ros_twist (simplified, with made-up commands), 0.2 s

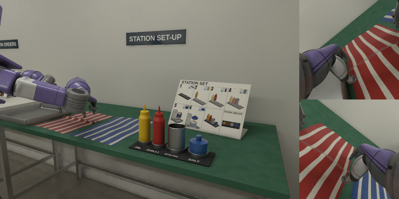R 560 -207 62, 0 0 -100, 100 -3 0, 42, tips 14 8 124, 15 86 125, 6 44 74, -10 41 66. L 564 8 61, 0 0 -100, -100 2 0, 41, tips 15 -9 124, 15 -85 125, 6 -44 74, -10 -40 66. Base. Camera -380 -1129 402, 87 46 -19, 47 -88 0

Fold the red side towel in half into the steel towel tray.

right_twist: {linear: {x: -0.001, y: 0.012, z: -0.058}, angular: {x: 0.00, y: 0.00, z: 0.00}}
right_gripper: {position: 0.042}
right_thumb: {thumb_x: 0.000, thumb_y: 0.000, thumb_z: 0.000}
right_index: {index_x: 0.000, index_y: 0.000, index_z: 0.000}
right_middle: {middle_x: 0.000, middle_y: 0.000, middle_z: 0.000}
right_ring: {ring_x: 0.000, ring_y: 0.000, ring_z: 0.000}
left_twist: {linear: {x: -0.001, y: -0.012, z: -0.058}, angular: {x: 0.00, y: 0.00, z: 0.00}}
left_gripper: {position: 0.041}
left_thumb: {thumb_x: 0.000, thumb_y: 0.000, thumb_z: 0.000}
left_index: {index_x: 0.000, index_y: 0.000, index_z: 0.000}
left_middle: {middle_x: 0.000, middle_y: 0.000, middle_z: 0.000}
left_ring: {ring_x: 0.000, ring_y: 0.000, ring_z: 0.000}
cmd_vel: {linear: {x: 0.000, y: 0.000}, angular: {z: 0.00}}
